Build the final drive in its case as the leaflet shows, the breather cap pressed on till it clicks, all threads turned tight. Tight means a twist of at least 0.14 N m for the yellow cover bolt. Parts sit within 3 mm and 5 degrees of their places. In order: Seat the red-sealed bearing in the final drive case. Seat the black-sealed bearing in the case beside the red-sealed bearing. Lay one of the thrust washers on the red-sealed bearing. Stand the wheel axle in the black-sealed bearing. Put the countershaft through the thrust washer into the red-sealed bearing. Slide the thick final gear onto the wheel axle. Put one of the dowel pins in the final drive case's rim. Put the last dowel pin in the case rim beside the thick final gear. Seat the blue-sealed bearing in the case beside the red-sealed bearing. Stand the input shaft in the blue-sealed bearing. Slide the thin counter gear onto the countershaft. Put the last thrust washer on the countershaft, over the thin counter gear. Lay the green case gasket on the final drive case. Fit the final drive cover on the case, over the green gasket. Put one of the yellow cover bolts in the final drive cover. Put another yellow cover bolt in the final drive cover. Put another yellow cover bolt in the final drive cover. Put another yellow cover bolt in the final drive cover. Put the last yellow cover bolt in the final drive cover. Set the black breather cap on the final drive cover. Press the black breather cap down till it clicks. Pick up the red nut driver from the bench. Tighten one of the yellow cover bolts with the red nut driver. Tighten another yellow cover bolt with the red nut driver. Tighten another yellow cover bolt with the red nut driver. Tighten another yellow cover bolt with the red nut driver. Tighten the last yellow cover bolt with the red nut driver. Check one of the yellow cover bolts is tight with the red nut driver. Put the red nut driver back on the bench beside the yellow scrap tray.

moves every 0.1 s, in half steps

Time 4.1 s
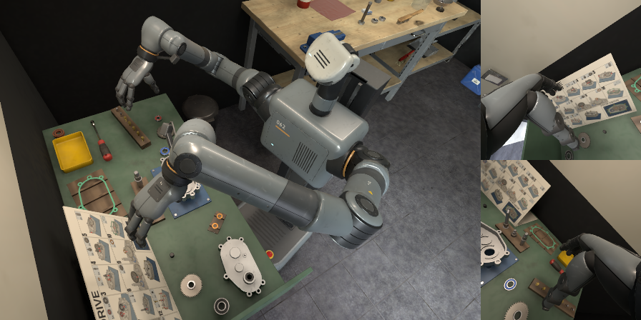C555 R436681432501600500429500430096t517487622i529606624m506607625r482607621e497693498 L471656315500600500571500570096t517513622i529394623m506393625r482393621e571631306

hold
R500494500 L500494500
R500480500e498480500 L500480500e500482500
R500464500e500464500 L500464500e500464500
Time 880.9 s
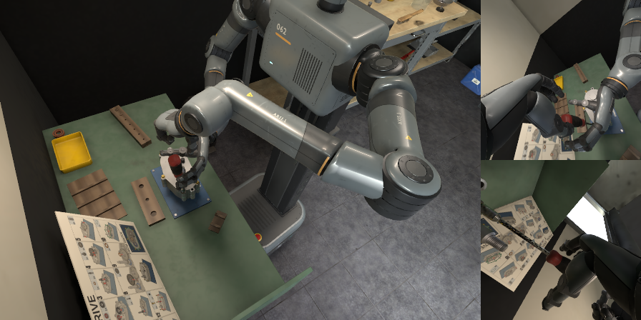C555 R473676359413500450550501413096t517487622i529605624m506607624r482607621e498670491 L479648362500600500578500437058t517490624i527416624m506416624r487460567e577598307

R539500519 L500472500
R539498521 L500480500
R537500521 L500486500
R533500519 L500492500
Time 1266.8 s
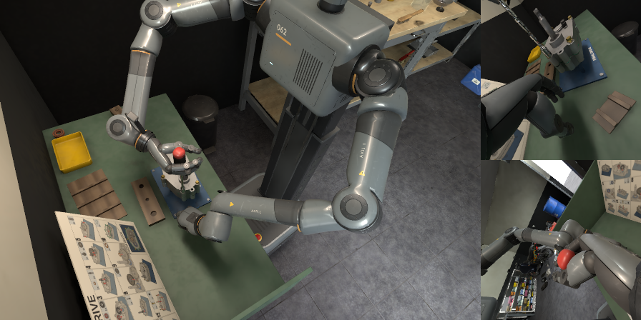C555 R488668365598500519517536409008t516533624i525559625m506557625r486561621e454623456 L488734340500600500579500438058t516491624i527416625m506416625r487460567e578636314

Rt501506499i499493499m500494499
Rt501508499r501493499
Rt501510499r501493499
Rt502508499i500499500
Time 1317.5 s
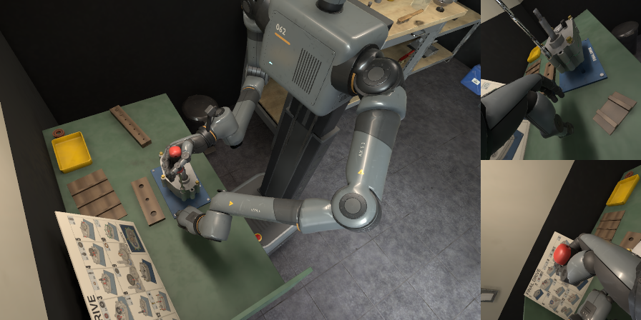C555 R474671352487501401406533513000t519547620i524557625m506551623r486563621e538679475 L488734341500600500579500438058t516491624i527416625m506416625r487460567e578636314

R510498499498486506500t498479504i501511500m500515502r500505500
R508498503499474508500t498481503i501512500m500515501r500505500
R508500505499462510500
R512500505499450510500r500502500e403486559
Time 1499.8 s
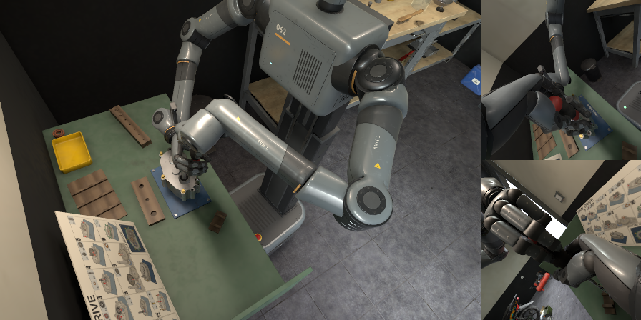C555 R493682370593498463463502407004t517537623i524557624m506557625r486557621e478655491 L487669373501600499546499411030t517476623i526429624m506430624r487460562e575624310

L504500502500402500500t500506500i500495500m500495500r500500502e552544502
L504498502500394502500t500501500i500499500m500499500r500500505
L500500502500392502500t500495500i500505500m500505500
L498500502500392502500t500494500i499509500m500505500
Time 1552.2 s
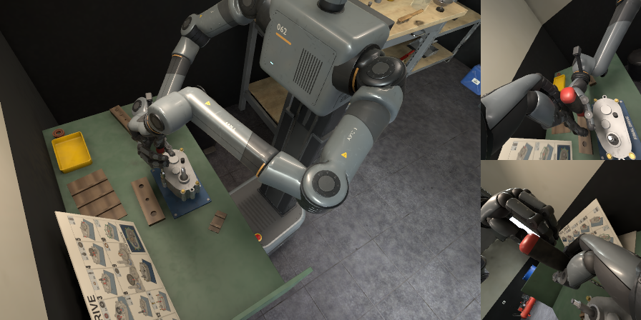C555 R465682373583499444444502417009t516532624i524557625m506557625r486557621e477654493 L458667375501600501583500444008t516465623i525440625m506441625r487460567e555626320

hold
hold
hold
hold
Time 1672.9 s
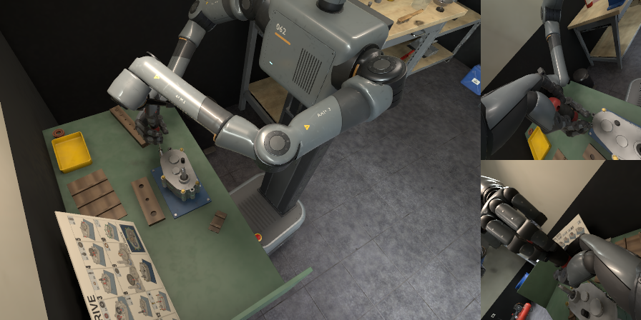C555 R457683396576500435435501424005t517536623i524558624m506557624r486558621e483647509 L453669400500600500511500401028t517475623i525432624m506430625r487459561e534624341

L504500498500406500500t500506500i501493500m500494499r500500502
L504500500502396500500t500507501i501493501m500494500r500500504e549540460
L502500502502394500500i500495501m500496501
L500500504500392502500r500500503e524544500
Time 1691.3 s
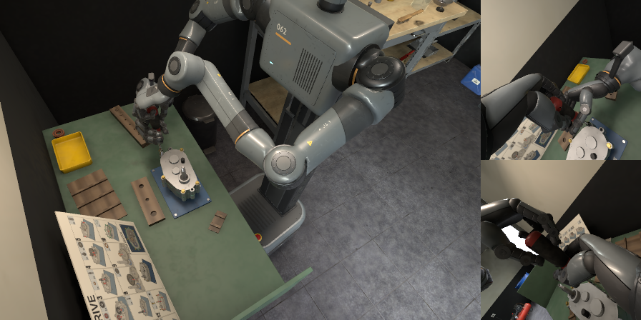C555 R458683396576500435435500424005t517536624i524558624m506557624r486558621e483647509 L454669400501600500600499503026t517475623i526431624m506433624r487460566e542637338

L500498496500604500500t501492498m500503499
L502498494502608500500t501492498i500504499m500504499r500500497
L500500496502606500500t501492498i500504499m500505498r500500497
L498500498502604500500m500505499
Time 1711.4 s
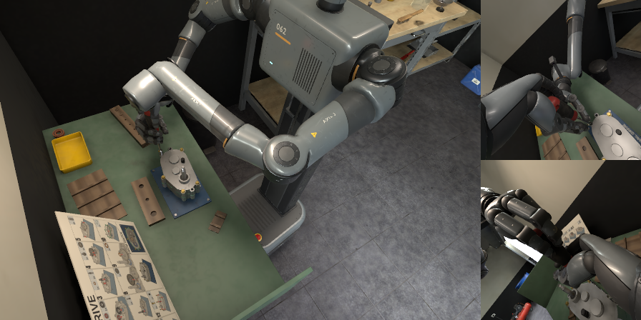C555 R458683396576500435435501424004t517536623i524556624m506557624r486558621e483647509 L453669400501600499548499412042t517483623i526426624m506423624r487460563e539626334

Ri500501500 L504498502502400500500t500499500m500501500
Ri500502500 L500500504500398500500e518532497
L498500506500396502500t500499500m500502500
L500500504500394502500
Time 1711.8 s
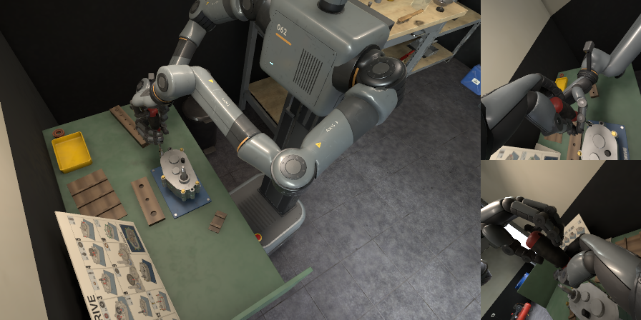C555 R458683396576500435435500424005t517536623i524557625m506557624r486558621e483647509 L453669400501600501596499471041t517482623i526425624m506423624r487460566e544632333

L500498502500406502500
L500500502498446502500
L500500500498482500500
hold
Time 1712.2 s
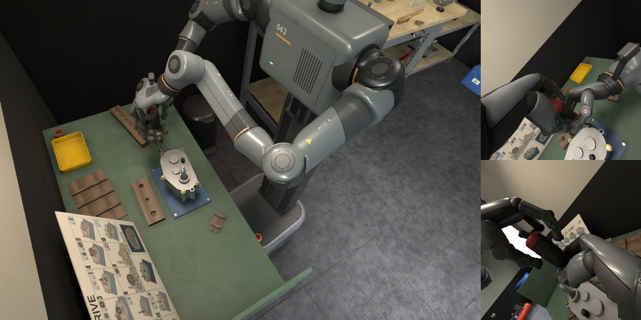C555 R458683396576500435435500424005t517536623i524558625m506557624r486558621e483647509 L453669400500600501599500515041t517482623i526425624m506424624r487460566e541636339

hold
hold
hold
hold
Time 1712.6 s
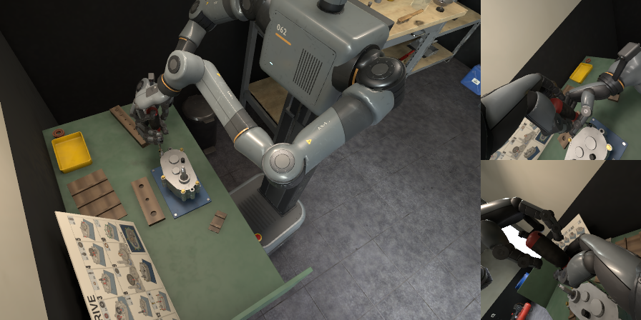C555 R458683396576500435435500424005t517536623i524558625m506557624r486558621e483647509 L453669400500600501599500515041t517482623i526425624m506424624r487460566e541636339

L502500500
hold
hold
L500500498
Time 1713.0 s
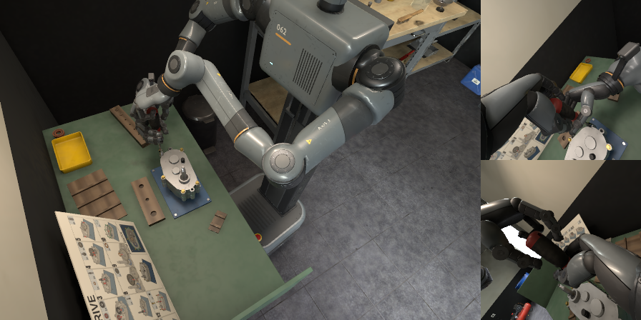C555 R458683396576500435435500424005t517536623i524558625m506557624r486558621e483647509 L453669400500600501599500515041t517482623i526425624m506424624r487460566e541636339

hold
Lt500499500
L500500500500522500500t500498500
L502500500500552500500t500494499i500502500m500502500r500500499
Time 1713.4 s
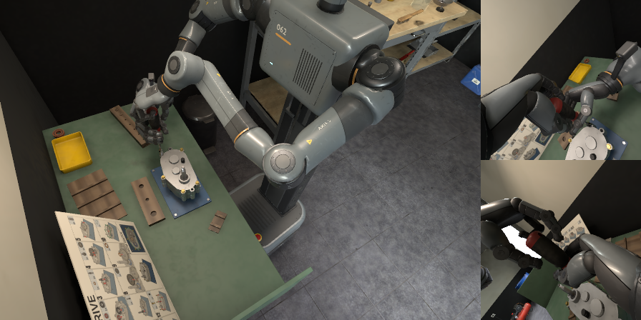C555 R458683396576500435435500424005t517536623i524558625m506557624r486558621e483647509 L453669400500600501600499508040t517482623i526425624m506424624r487460566e541636338

L502500498500548500500t500497500r500500501
L502498498500524502500t500493500i499507500m500508500
L502500500500508500500t500491501i499510501m500511501r500500501
L500500500500504500500t500497500i500501500m500501500
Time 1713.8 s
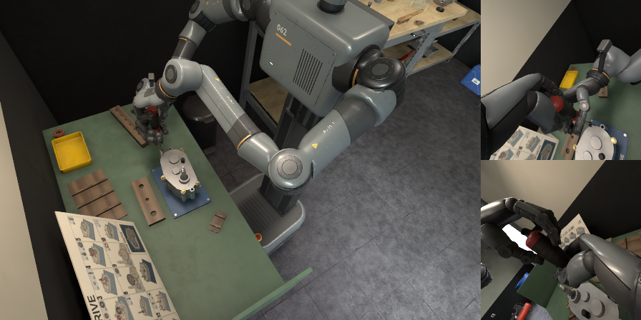C555 R458683396576500435435501424005t517536623i524558625m506557624r486558621e483647509 L454669400500600500599500485027t517475623i526431625m506431624r487460567e543634335

L500500500500524500500t500501500i500501500m500501500e503486488
L500500500500552500500t500496499i500504499m500503499r500500499
L500500498502570500500t501489497i499508498m500508498r500500497
L500500496502578500500t501482495i499511498m500510497
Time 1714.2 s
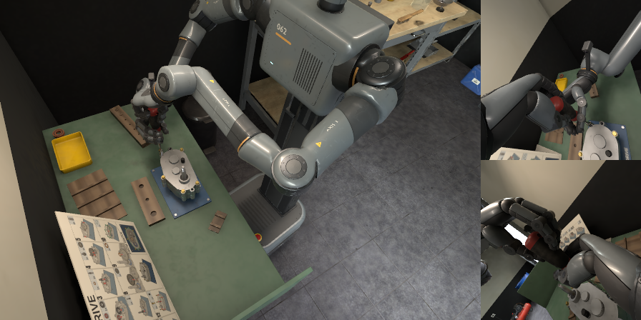C555 R458683396576500435435500424005t517536623i524558625m506557624r486558621e483647509 L454669400500600500589500454022t517472623i525434624m506434624r487460566e544630331

L500498498500578500500r500500497
L500500502500572500500r500500497
L502500504502548498500r500500497
L502500502502520498500t500487497i499510497r500500497
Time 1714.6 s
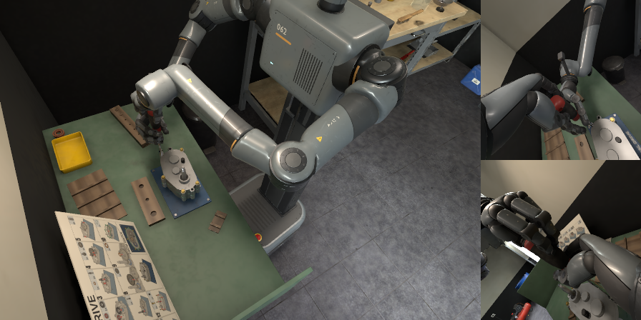C555 R458683396576500435435500424005t517536623i524558625m506557624r486558621e483647509 L453669400500600500558500419018t518469622i525434625m506437623r487460563e541625332

Li499510497r500500497
L502502498500500500500
Rt500501500 Lt501486496m500506498r500499497
hold
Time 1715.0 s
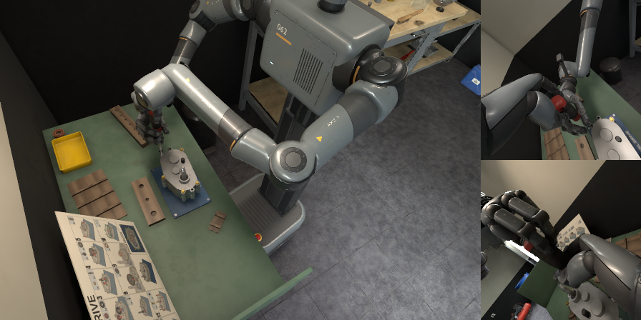C555 R458683396576500435435500424006t517535624i524558625m506557624r486558621e483647509 L454668400500600501554501416018t517470623i525434625m506437623r487459559e541625332

hold
Lt500488497i499509498m500505499r500499499
Lt500495499i500504500m500501500
L500506496t500501500i500499500m500498500r500501501
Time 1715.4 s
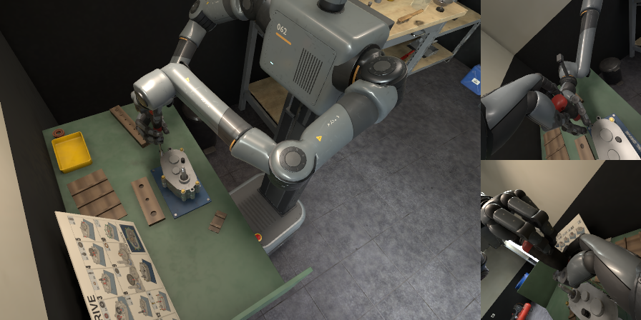C555 R458683396576500435435501424007t517534624i524558625m506557624r486558621e483647509 L453668400500600501554501416017t518469623i525433625m506438624r487458557e541625332

Lt500503500i500498500m500495500r500501502
Lt500504500i500497499m500495500
L500502500t499508501i501494500m500492501r500501504
Lt499509501i501493500m500490501r500501505
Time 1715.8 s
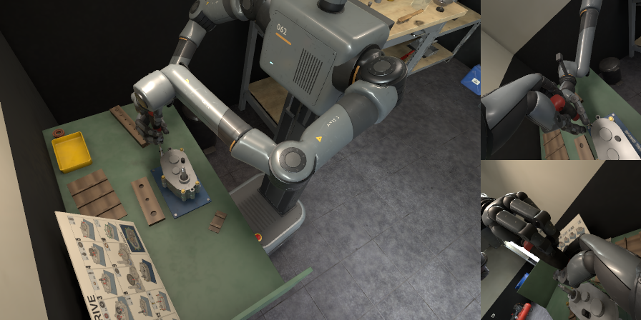C555 R458683396576500435435501424006t517536624i524558625m506557624r486558621e483647509 L454669400500600501554501416027t518474623i526429625m506433624r487459559e541626332

R500500500 Lt499508500r500501506
Li500497500
Lr500500503
Lt500501500
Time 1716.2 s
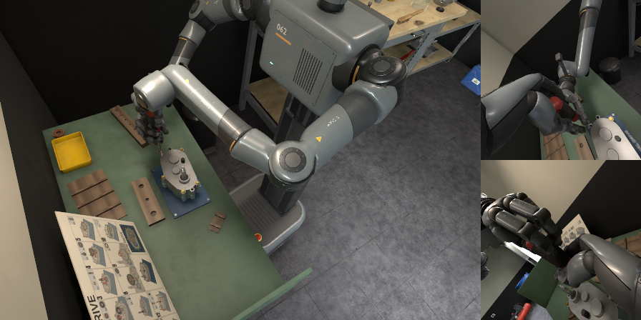C555 R458683396576500435435500424005t517536623i524558625m506557624r486558621e483647509 L454669400500600501554501416041t517482623i526424625m506424624r487460565e541626332

hold
hold
L500502500498462500500
L500502502498422500500
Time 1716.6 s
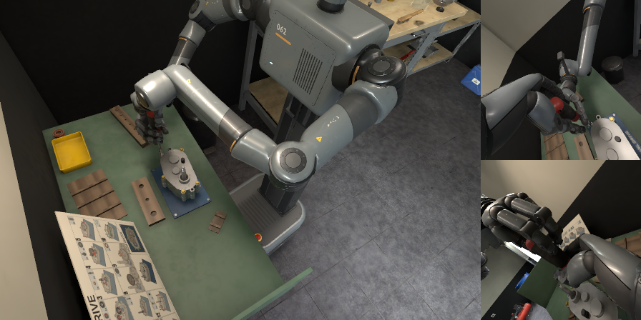C555 R458683396576500435435501424005t517536623i524558625m506557624r486558621e483647509 L453669399501600500564499423042t516483623i526424625m506424624r487460566e542626331

L502500504500408500500
L502498502502414502500
L500498502502446502500
L498498502500480502500
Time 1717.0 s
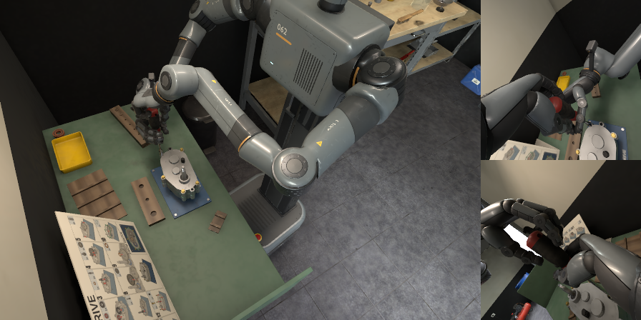C555 R458683396576500435435500424005t517536623i524558625m506557624r486558621e483647509 L454669400500600501595500469042t516483623i526424625m506424624r487460566e544630331

hold
hold
hold
L502500500
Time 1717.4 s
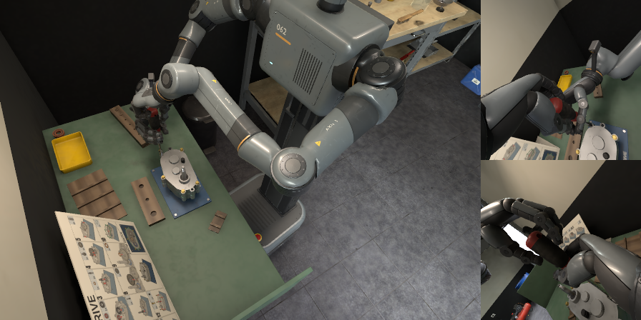C555 R458683396576500435435500424005t517536623i524558625m506557624r486558621e483647509 L453669400500600501596500471042t516483623i526424625m506424624r487460566e544630332

hold
hold
R500502498500502500500
R500504498500504500500
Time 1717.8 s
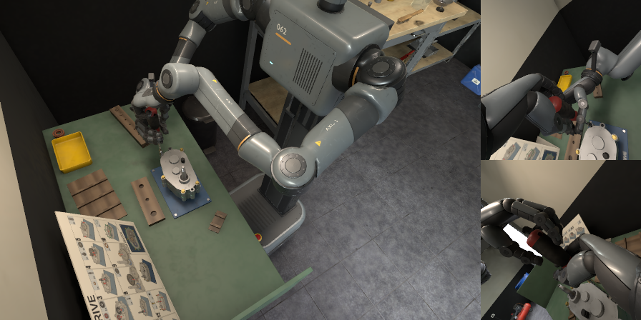C555 R458683396576500435435500424005t517536623i524558625m506557624r486558621e484647509 L453669400500600501596500471042t516483623i526424625m506424624r487460566e544630332

hold
hold
hold
hold
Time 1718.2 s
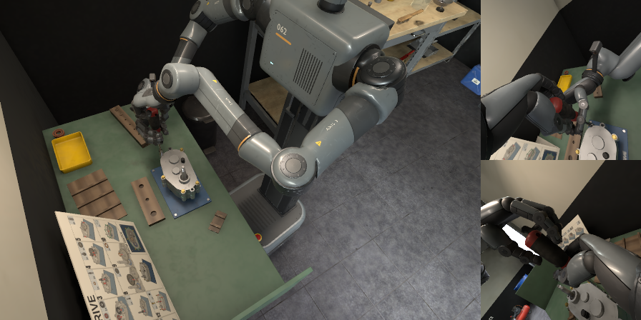C555 R458684396575500434434500425005t517536623i524558625m506557624r486558621e484648509 L453669400500600501596500471042t516483623i526424625m506424624r487460566e544630332

hold
hold
L500500502500508500500t500498500i500503500m500502500
L500502502500516500500t500496500i500502500
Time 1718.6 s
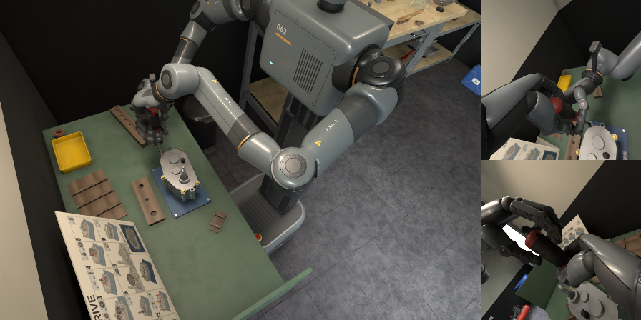C555 R458684396575500434434500425005t517536623i524558625m506557624r486558621e484648509 L453669400500600501595500468041t517482623i526424625m506425624r487460566e544630332

L500502500500514500500t500498500i500502500
Lt500493500i499507500m500506500
L500498500500504500500t500489500i499512500m500511500
L500498500500508500500t501495499i500503499m500502499
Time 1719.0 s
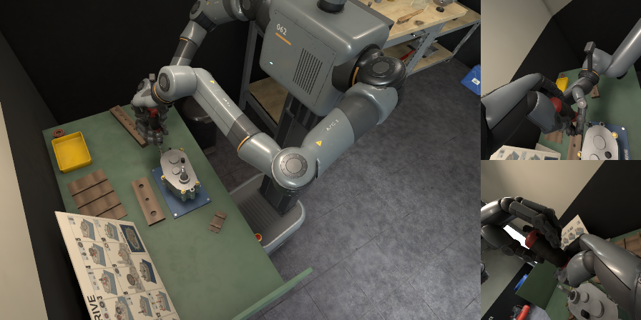C555 R458684396575500434434500425005t517536623i524558625m506557624r486558621e484648509 L453670400500600500592500462028t517476624i525431625m506431625r487460566e544629331

L502498500500532500500t501489497i500505498m500505498r500499498
L502500500500560500500t502484496i500505498m500507497r500500497
L500498498500574500500t501486496
L500498498500580500500t500487497i499507499m500508498r500500497
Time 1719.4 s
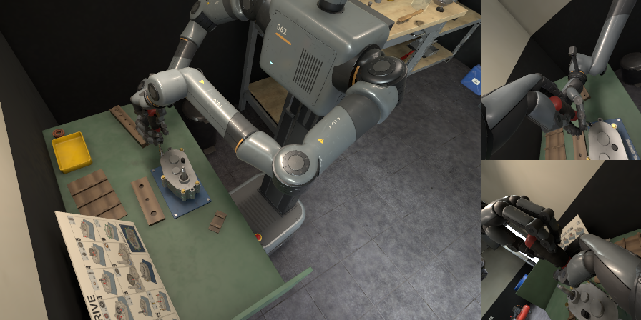C555 R458684396575500434434500425005t517536623i524558625m506557624r486558621e484648509 L454670400500600500572500430023t518472623i525433624m506431624r487460564e543625330

L500498500500576500500t499487496i499508498m500509497r500500497
L500498502502566500500
L502498504502540498500t498486496r500500497
hold
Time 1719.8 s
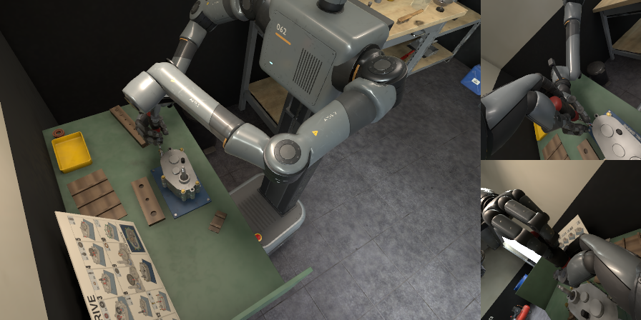C555 R457684396575500434434500425005t517536624i524558625m506557624r486558621e484648509 L453670400500600501534501406023t519472623i525433624m506433624r487460561e538623335

Lt498488497i500507498m500506498r500499497
L502498500500502500500t498486496m500507497
hold
Lm500507498r500499499
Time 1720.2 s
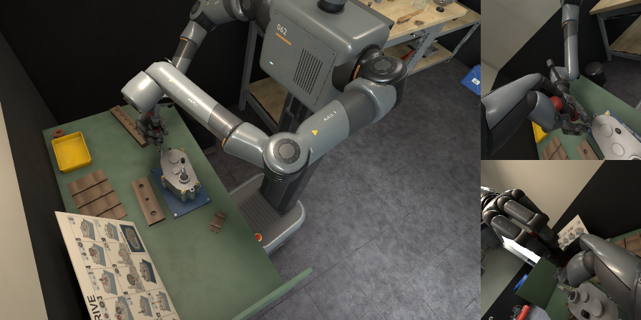C555 R458684396575500434434500425005t517536623i524558625m506557624r486558621e484648509 L454670400500600501533501405023t519472623i525434624m506433624r487459558e537623336

R500500500 Lt497486496
hold
Lt498493498i500504499m500504499
Lt501500500i500501500m500500499r500501500
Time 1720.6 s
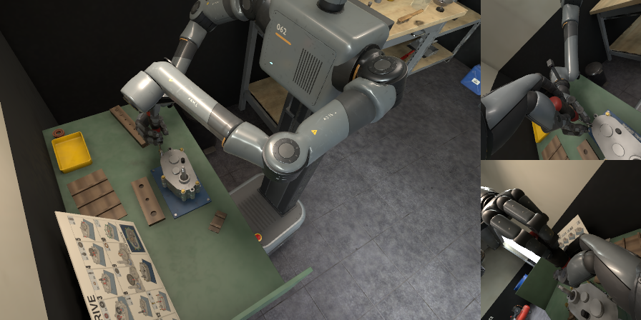C555 R458684396575500434434500425005t517536623i524558625m506557624r486558621e484648509 L453670400500600501533501405023t518473623i525433624m506432624r487458557e537623336

Lt501501500i500499500m500499500
Lt500501500i500498500m500498500
Lt500501500i500497500m500498500
Lt500502500i500497500m500497500
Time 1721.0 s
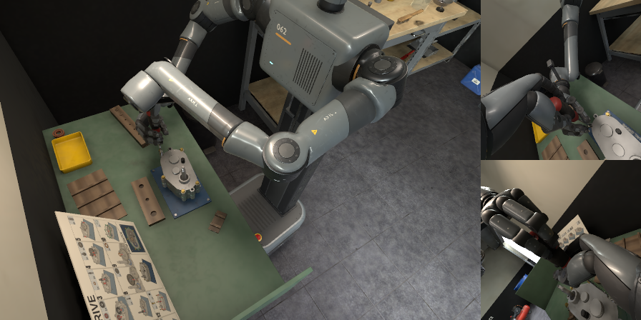C555 R458684396575500434434500425005t517536623i524558625m506557624r486558621e484648509 L454669400500600501532501405027t519475623i525431624m506430624r487459557e537623336

Lt499507500i501494500m500494500r500500504
Li501494500r500501505
Lr500501506
Lt499503500r500500506
